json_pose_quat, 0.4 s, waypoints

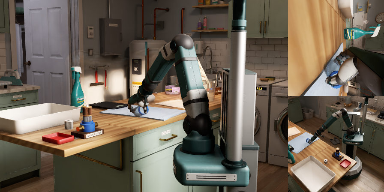R 336 -523 36, -22 -61 -76, 94 -34 0, 55, tips 15 10 125, 21 79 125, 4 80 125. Base. Camera 187 1521 425, 6 -99 -15, -100 -6 0
{"arm": {"position": [0.336, -0.523, 0.036], "rotation": [0.199, 0.768, 0.540, -0.281], "gripper": 0.055, "thumb": [0.015, 0.010, 0.125], "index": [0.021, 0.079, 0.125], "middle": [0.004, 0.080, 0.125]}, "base": [0.000, 0.000, 0.000]}

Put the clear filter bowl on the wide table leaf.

{"arm": {"position": [0.336, -0.523, 0.047], "rotation": [0.199, 0.768, 0.541, -0.280], "gripper": 0.036, "thumb": [0.018, 0.048, 0.116], "index": [0.020, 0.057, 0.121], "middle": [0.004, 0.067, 0.122]}}
